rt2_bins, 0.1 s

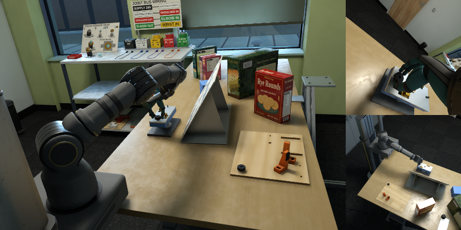R 574 -62 96, 1 -1 -100, 20 98 0, 30, tips 13 18 105, 20 60 106, 5 61 105. Base. Camera -431 -480 586, 86 30 -41, 29 -95 -9

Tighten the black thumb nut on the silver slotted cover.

0 128 128 128 128 128 128 158 128 128 128 128 128 128 128 128 128 128 128 128
